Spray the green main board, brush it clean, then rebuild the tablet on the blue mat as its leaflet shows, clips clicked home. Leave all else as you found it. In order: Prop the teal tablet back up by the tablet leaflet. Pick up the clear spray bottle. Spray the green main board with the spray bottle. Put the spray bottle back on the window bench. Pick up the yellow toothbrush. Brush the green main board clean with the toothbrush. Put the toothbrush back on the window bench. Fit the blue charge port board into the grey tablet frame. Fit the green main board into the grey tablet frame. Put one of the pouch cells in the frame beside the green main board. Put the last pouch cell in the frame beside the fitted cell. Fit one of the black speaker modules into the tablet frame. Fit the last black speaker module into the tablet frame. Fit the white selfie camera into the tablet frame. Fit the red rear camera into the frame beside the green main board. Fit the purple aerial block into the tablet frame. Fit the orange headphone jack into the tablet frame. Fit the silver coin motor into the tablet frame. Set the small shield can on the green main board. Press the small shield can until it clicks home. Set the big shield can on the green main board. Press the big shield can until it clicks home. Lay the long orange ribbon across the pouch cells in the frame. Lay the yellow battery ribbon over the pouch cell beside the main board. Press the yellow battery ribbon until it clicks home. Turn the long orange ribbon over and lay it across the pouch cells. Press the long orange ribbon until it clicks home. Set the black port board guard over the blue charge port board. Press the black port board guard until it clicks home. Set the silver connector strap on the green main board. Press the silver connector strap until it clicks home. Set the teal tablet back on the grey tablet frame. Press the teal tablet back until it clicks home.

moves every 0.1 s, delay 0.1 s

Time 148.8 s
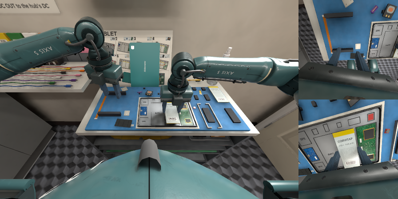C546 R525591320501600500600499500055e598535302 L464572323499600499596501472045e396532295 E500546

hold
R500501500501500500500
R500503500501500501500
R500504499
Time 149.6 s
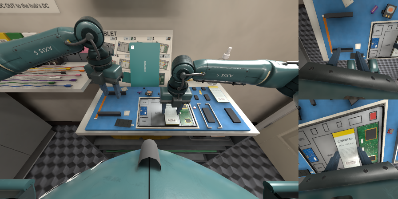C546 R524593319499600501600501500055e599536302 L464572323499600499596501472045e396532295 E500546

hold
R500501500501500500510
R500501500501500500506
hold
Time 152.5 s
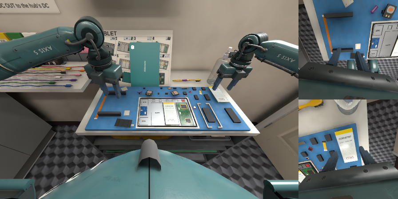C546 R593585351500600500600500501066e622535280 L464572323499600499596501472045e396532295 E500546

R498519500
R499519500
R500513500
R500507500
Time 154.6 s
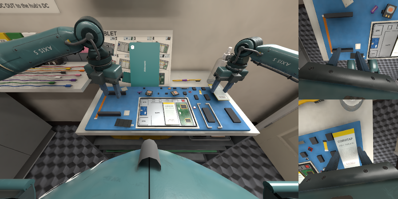C546 R589587350500600500600500501055e622537280 L464572323499600499596501472045e396532295 E500546

R448491481e492491510
R443495480500500499500
R443498479
R444499479
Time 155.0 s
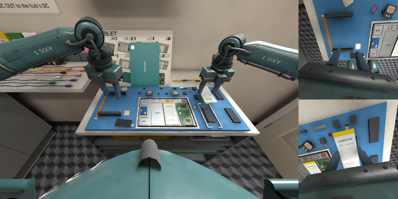C546 R567584341502600501600498501055e619534284 L464572323499600499596501472045e396532295 E500546

R444500479
R443501479500500500500
R443502479500500499500
R443504479
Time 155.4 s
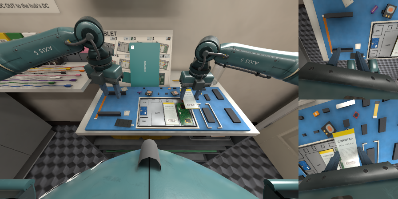C546 R543584332502600501600498500055e610533293 L464572323499600499596501472045e396532295 E500546

R444506480e463497525
R445508480500500500500
R448509481
R460513485
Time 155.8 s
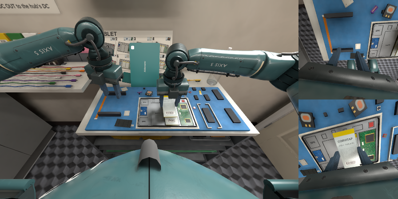C546 R519587323504600501600496501055e594533304 L464572324499600499596501472045e396532295 E500546

R475513491500500500500
R488509496
hold
R500500500
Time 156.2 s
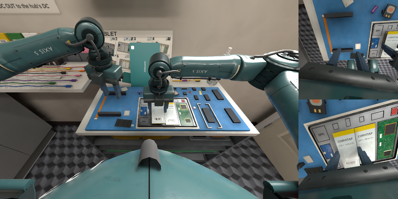C546 R510592319504600501600496500055e583535309 L464572323499600499596501472045e396532295 E500546

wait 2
R500500499
R500502499
R500503500
R500504500499500501500
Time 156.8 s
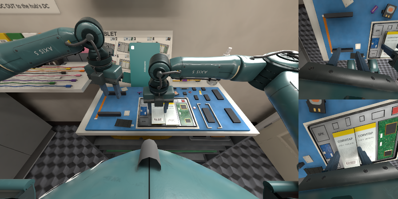C546 R510592319504600501600496500055e583535309 L464572323499600499596501472045e396532295 E500546

R500504500
R500504500500500500500
hold
hold
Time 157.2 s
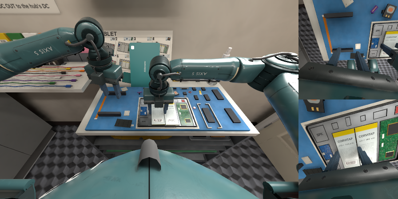C546 R509594319503600501600497501055e583536309 L464572323499600499596501472045e396532295 E500546

hold
R500498500
R500497500
R499497500
hold
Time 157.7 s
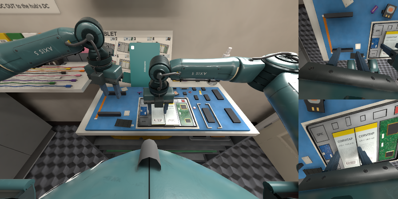C546 R510593319504600500600496501055e583536309 L464572323499600499596501472045e396532295 E500546

R500501500
R500503500
hold
hold
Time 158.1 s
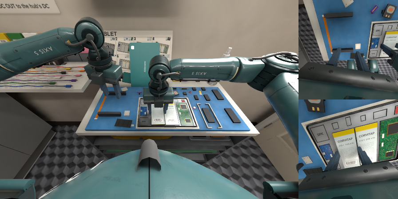C546 R509594319504600500600496501055e583536309 L464572323499600499596501472045e396532295 E500546

hold
R500500500500500500510
R500500500500500500506
hold
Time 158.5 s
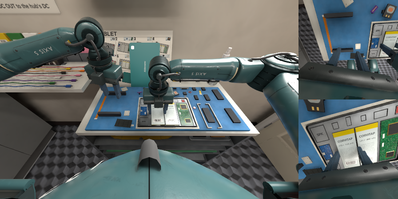C546 R509594319503600500600497501060e583536309 L464572323499600499596501472045e396532295 E500546

hold
R500496500
R500488501
R506479504501504500496
R516471508501512500500
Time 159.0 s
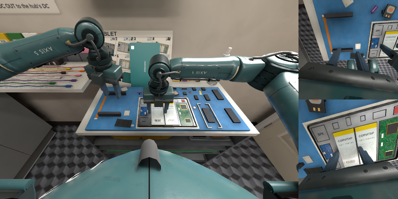C546 R509592319504600500600496501061e583535309 L464572323499600499596501472045e396532295 E500546

R530470514501523501493 L504497503
R542474520501534501500 L511491508
R550481524500540501495e536489480 L524490517
R552487526500541501500 L539495528
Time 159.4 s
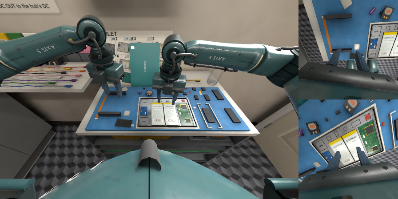C546 R521580325503600501595498469050e593530305 L466571325499600499596501472045e398531297 E500546

R551493526501541502500 L549503535
R551499526501541502500 L553511538
R543505521501535501500 L551519537
R530511515500524500500 L547527535
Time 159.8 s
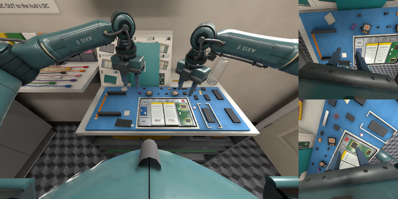C546 R543576336501600500560500420045e606529296 L484571339499600499596501472045e418530307 E500546

R517510508500513500500 L537531527
R507506504500506500500 L522529516
R501501501 L510521507
L503510503
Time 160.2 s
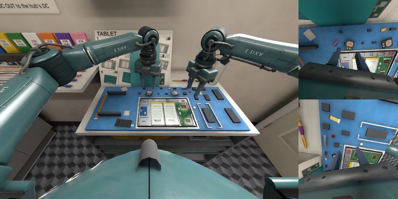C546 R552580341500600500538500408045e610531293 L500584350499600499596501472045e437536312 E500546

hold
hold
hold
hold
hold
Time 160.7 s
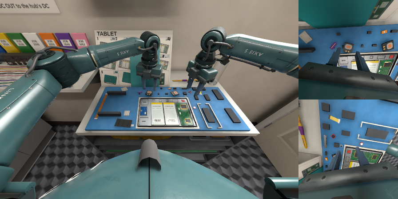C546 R551580341501600500539500408045e610531293 L501585350499600500596501472045e437536312 E500546

L499501500
hold
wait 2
L500510500
L500519500
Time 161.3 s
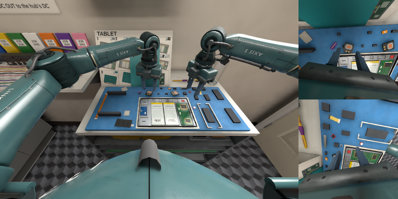C546 R551580341501600500539500408045e610531293 L501585350499600499596501472045e437536312 E500546

L500519500
L500512500
L500506500
L500503500500500499500
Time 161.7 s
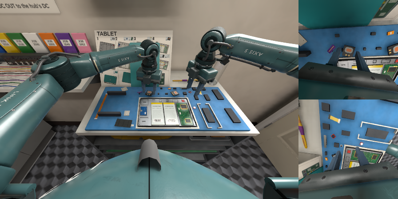C546 R551580341501600500539500408045e610531293 L501592350499600499596501472045e437539312 E500546

hold
L500500500
hold
L500499500500500500481
hold
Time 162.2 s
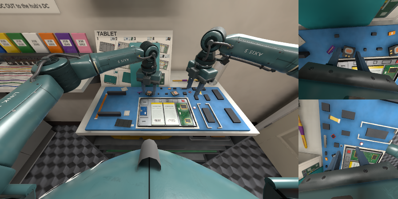C546 R551580341501600500539500408045e610531293 L501593350500600499596500472045e436540312 E500546

hold
hold
hold
hold
L500500500500500500492
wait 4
L500494500
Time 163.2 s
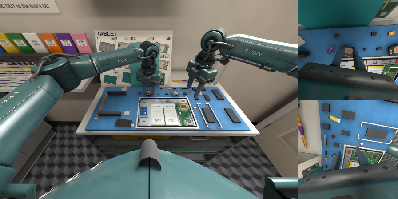C546 R551580341501600500539500408045e610531293 L501593350500600499596500472033e436540312 E500546

L500488499500499501500
L497483491500495503500
L493484480500490505500
L488493469501484508500
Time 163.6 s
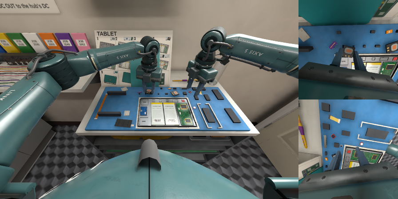C546 R551580341500600500539500408045e610531293 L499587346496600500598504480033e435536312 E500546

L486504464501481509500
L490512472501486507500
L494514485500492504500
L498510494
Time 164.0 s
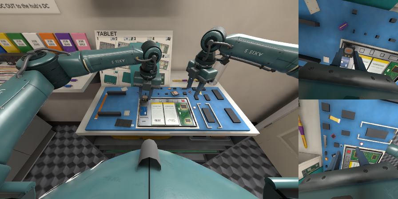C546 R551580341500600500539500408045e610531293 L495589336487599500599513499033e431536311 E500546

hold
hold
L501502500
L501505500
L501506500
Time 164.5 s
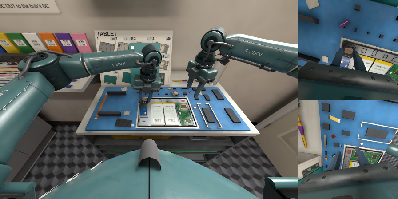C546 R551580341501600500539500408045e610531293 L495591335486599499599514500033e431537311 E500546

L500504500
L500504500
L500504500
hold
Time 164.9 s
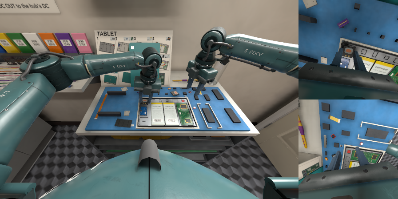C546 R551580341501600500539500408045e610531293 L495593335486599500599514500033e431538311 E500546

L500502499500500500500
hold
hold
L500502499500500500510
L500502499500500500506
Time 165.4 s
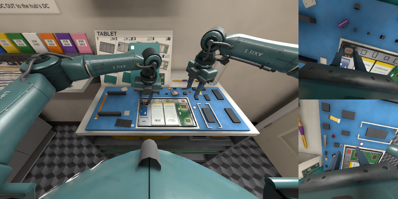C546 R551580341501600500539500408045e610531293 L495593335486599500599514500033e431538311 E500546

hold
hold
L500497500
L500490500
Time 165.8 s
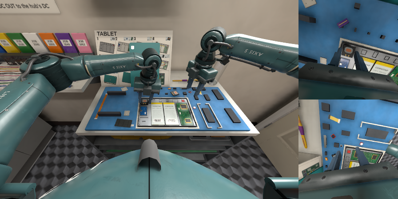C546 R551580341501600500539500408045e610531293 L495594335486599500599514501039e431538311 E500546

L497479499500503500500
L491469497499508500500
R496496502 L481465493498517500500e483476495
R490489507 L470464489498527500500e469469489
